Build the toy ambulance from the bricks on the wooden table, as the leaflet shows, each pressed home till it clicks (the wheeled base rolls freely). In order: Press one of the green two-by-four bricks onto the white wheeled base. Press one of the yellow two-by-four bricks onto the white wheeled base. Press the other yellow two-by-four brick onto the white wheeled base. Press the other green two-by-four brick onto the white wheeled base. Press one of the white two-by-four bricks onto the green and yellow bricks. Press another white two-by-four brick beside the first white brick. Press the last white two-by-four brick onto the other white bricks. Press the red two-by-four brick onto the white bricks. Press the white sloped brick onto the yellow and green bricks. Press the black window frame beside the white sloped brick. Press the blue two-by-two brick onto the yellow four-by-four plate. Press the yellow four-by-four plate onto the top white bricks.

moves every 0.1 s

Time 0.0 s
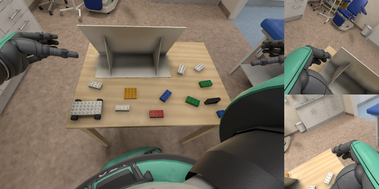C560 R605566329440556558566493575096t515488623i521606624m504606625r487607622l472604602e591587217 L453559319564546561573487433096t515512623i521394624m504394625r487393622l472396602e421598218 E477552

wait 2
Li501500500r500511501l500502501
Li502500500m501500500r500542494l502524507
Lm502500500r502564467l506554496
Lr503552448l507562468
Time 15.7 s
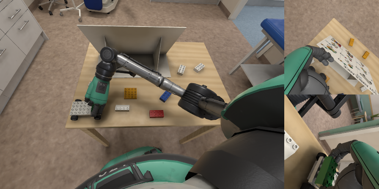C560 R461621306451587499505501400058t515511624i524583625m506584625r490543556l478542551e554590297 L473511352573566519567437461079t515500624i524406625m506406625r490460566l478461559e427519274 E477552

R500502500
R500503500
R500503500
R500504500
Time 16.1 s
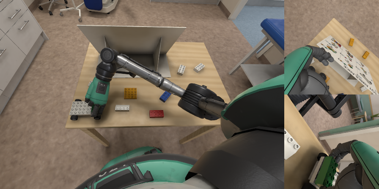C560 R461622306451587498505501400058t515511624i524583625m506584625r490543556l478542551e554590297 L473511352573566519567437461079t515500624i524406625m506406625r490460566l478461559e427519275 E477552

R500504500500500499500
hold
hold
R501506500
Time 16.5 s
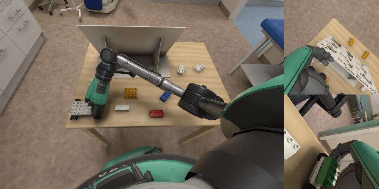C560 R461622306452587498505501400058t514511624i523583625m506584625r490543556l478542551e553590297 L473511352573566519567437461079t515500624i524406625m506406625r490460566l478461559e426519275 E477552

R502509500t504532494i499483498
R502512500
R502514500
R502516500t504533493m500484497
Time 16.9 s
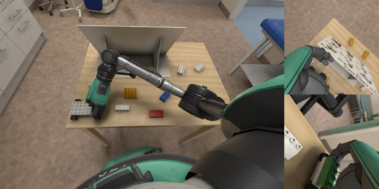C559 R461624306451587499504501400057t512511624i523583625m506584625r490543556l478542551e554590297 L473511352573566519567437461079t515500624i524406625m506406625r490460566l478461559e426519275 E477552

R503517500
hold
hold
hold
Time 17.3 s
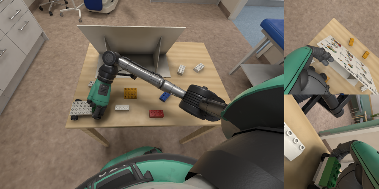C559 R461625306451587498504501400057t510511624i523583625m505583625r490543556l478542551e554591297 L473511352573566519567437461079t515500624i524406625m506406625r490460566l478461559e426519275 E477552

R500508500
R501504500
R504502500
R508501500500499499500
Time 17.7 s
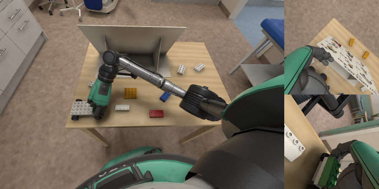C560 R463625306452587499505501400057t512511624i523583625m506583625r490543556l478542551e555591296 L473511352573566519567437461079t515500624i524406625m506406625r490460566l478461559e427519275 E477552

R510501500
R509501500
R507501500
R504501500t503525496i499488499m500488498
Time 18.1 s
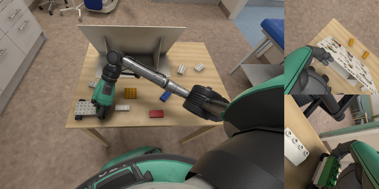C560 R466624306452588498505501400057t512510624i524583625m506583625r490543556l478542551e558591296 L473511352573566519567437461079t515500624i524406625m506406625r490460566l478461559e427519275 E477552

R502501500t501509500i500496500m500496500
Rt500499500i500501500m500501500
Rt500499500i500501500m500501500
Rt500499500i500502500m500502500
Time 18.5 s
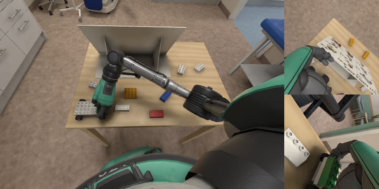C560 R466625306452588498505501400061t512508624i523584625m506585625r490543556l478542551e558591296 L473511352573566519567437461079t515500624i524406625m506406625r490460566l478461559e427519275 E477552

Rt500498500i500502500m500502500
R500501500t501494500i500506500m500506500r500499501l500499501
Rt502492500i500511500m500508500r500499502
Rt502494500i501512500m500505500r500498506l501498505
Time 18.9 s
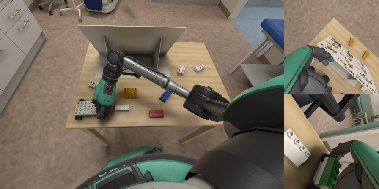C560 R466625306452588498505500400072t513503624i523589625m506591625r490542557l478541552e558591296 L473511352573566519567437461079t515500624i524406625m506406625r490460566l478461559e427519274 E477552

Rt502498500m500501500r500499504l501499504
Ri500499500r500497504l501498504
Ri500496500r500499505l500500504
Ri500496500l500500504
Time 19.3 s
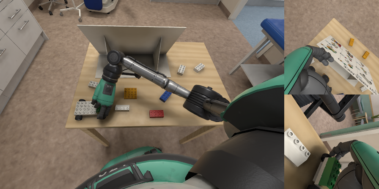C560 R466625306452588498505501400076t514501624i524593625m506592625r491540564l479539558e558591296 L473511352573566519567437461079t515500624i524406625m506406625r490460566l478461559e427519274 E477552

Ri500498500
Ri500499500
hold
Rr500500501
R500498500
R500488500
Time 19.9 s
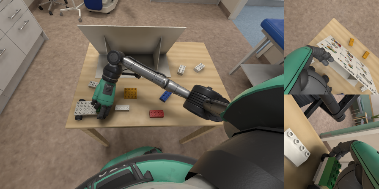C560 R466625306452588498505501400076t515501624i524592625m506592625r490540566l479539560e558591296 L473511352573566519567437461079t515500624i524406625m506406625r490460566l478461559e427519274 E477552

R500477500
R500467500
R500462500
R500463500
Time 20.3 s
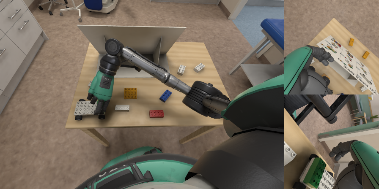C560 R466612306452588498505501400076t515501624i524592625m506592625r490540566l479539560e558588299 L473511352573566519567437461079t515500624i524406625m506406625r490460566l478461559e427519274 E477552

R499468499
R500475499e498492509
R500480500e502489511
R500489500e503492508
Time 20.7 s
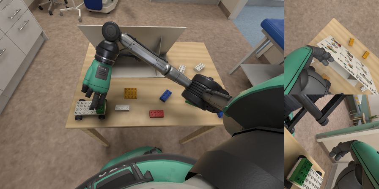C560 R466602306452588498505501400076t515501624i524592625m506592625r490540566l479539560e557585303 L473511352573566519567437461079t515500624i524406625m506406625r490460566l478461559e427519274 E477552

hold
hold
hold
E502499
E518491
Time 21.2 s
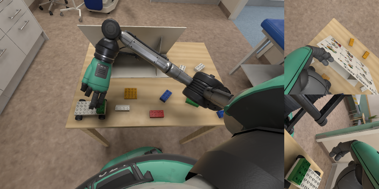C560 R466600306452588498505501400076t515501624i524592625m506592625r490540566l479539560e557584304 L473511352573566519567437461079t515500624i524406625m506406625r490460566l478461559e427519275 E477552

E548477
E582461
E610448
E623441
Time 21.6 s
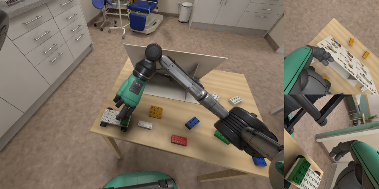C551 R494603312454588514471501404076t515501624i524592625m506592625r490540566l479539560e578587280 L515514354575566493550437441079t515500624i524406625m506406625r490460566l478461559e446522296 E497543

E618444
E595455
E559472
hold
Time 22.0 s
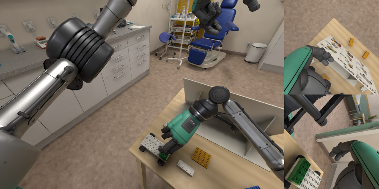C540 R524607309462588530439501421076t515501624i524592625m506592625r490540566l479539560e591590248 L559518340568566467525437427079t515500624i524406625m506406625r490460566l478461559e473525311 E518533

hold
hold
hold
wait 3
B500502498
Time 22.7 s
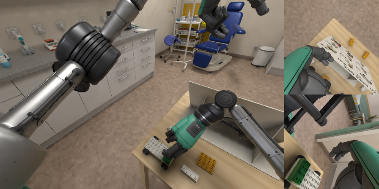C539 R527607308463588531436501423076t515501624i524592625m506592625r490540566l479539560e592591245 L563518338566566464523437426079t515500624i524406625m506406625r490460566l478461559e476526312 E520532

B499506494
B499510488
B499514484
B498519480
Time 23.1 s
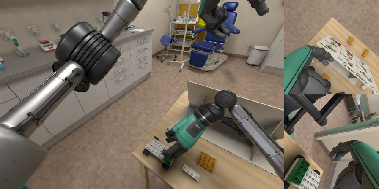C539 R527607308463588531436501423076t515501624i524592625m506592625r490540566l479539560e592591245 L563518338566566465523437426079t515500624i524406625m506406625r490460566l478461559e476526312 E520532

B497523475
B497527470
B498531466
B498534462
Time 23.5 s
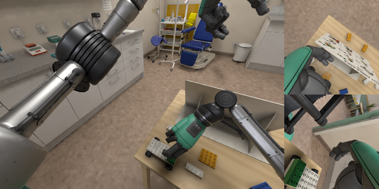C539 R527607308463588531436501423076t515501624i524592625m506592625r490540566l479539560e593591246 L563518338566566465523437426079t515500624i524406625m506406625r490460566l478461559e476526312 E520532

B497538458
B497541454
B497545451
B497548447
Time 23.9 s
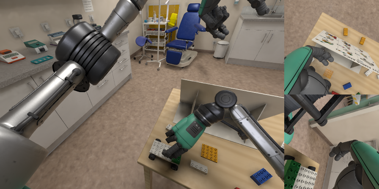C539 R527607308463588531436501423076t515501624i524592625m506592625r490540566l479539560e594591247 L563518338566566465523437426079t515500624i524406625m506406625r490460566l478461559e477526311 E520532

B496551444
B497553441
B497555439
B497558436
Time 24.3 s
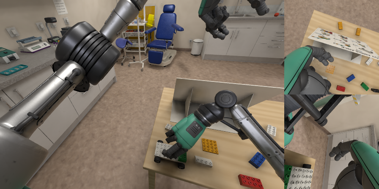C539 R527607308463588531436501423076t515501624i524592625m506592625r490540566l479539560e594591247 L563518338566566465523437426079t515500624i524406625m506406625r490460566l478461559e477526311 E520532

R500500501 B496560434
B496562432
B497563430
B497564429
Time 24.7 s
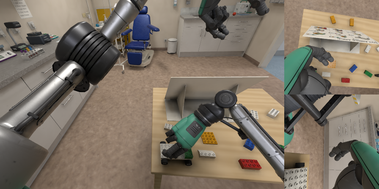C539 R527607308463588531436501423076t515501624i524592625m506592625r490540566l479539560e594591247 L563518338566566465523437426079t515500624i524406625m506406625r490460566l478461559e477526311 E520532

B497565428
B497566427
B497567427
B496566427
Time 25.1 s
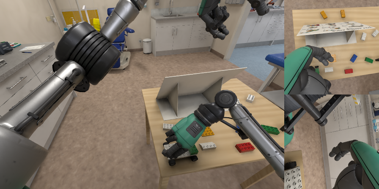C539 R527607308463588531436501423076t515501624i524592625m506592625r490540566l479539560e592591245 L563518338566566465523437426079t515500624i524406625m506406625r490460566l478461559e476526312 E520532

B496566427
B497565427
B497565428
B497564430
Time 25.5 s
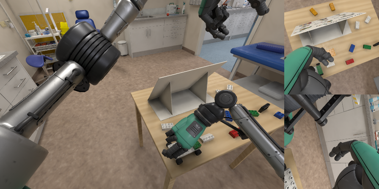C539 R527607308463588531436501423076t515501624i524592625m506592625r490540566l479539560e594591247 L563518338566566465523437426079t515500624i524406625m506406625r490460566l478461559e477526311 E520532

B497563431
B497561433
B496559435
B496557437
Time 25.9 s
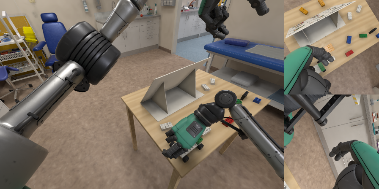C539 R527607308463588531436501423076t515501624i524592625m506592625r490540566l479539560e594591247 L563518338566566464523437426079t515500624i524406625m506406625r490460566l478461559e477526311 E520532

B497554439
B497552442
B497549446
B497547449
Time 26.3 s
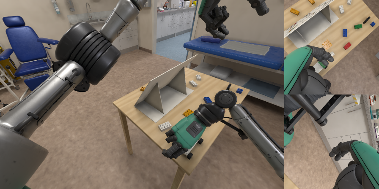C539 R527607308464588531436501423076t515501624i524592625m506592625r490540566l479539560e594591246 L563518338566566464523437426079t515500624i524406625m506406625r490460566l478461559e477526311 E520532

B497543452
B497540455
B497536460
B497533464
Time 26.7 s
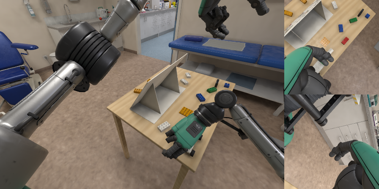C539 R527607308464588531436501423076t515501624i524592625m506592625r490540566l479539560e593591246 L563518338566566464523437426079t515500624i524406625m506406625r490460566l478461559e477526312 E520532

B497529468
B498525472
B498520477
B498516482
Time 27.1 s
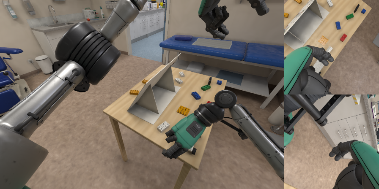C539 R527607308464588531436501423076t515501624i524592625m506592625r490540566l479539560e593591245 L563518338566566464523437426079t515500624i524406625m506406625r490460566l478461559e477526312 E520532

B498512487
B499509491
B500504495
hold
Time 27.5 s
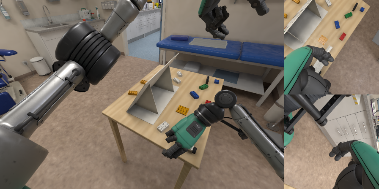C539 R527607308464588531436501423076t515501624i524592625m506592625r490540566l479539560e592591245 L563518338566566464523437426079t515500624i524406625m506406625r490460566l478461559e477526312 E520532

hold
hold
hold
hold
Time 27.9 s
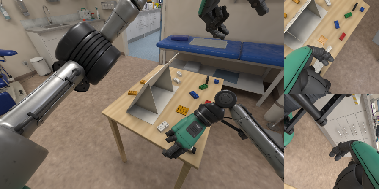C539 R527607308463588531436501423076t515501624i524592625m506592625r490540566l479539560e592591245 L563518338566566464523437426079t515500624i524406625m506406625r490460566l478461559e476526312 E520532

hold
hold
hold
hold
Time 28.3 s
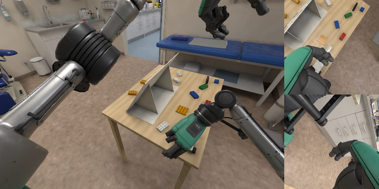C539 R527607308463588531436501423076t515501624i524592625m506592625r490540566l479539560e592591245 L563518338566566464523437426079t515500624i524406625m506406625r490460566l478461559e476526312 E520532

B499504496
B498509491
B497515485
B496520480
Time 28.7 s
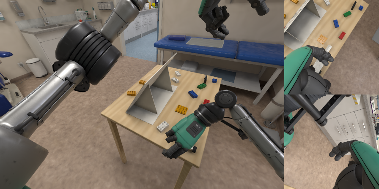C539 R527607308463588531436501423076t515501624i524592625m506592625r490540566l479539560e592591246 L563518338566566464523437426079t515500624i524406625m506406625r490460566l478461559e476526312 E520532

B495526474
B494530469
B493535464
B492540460
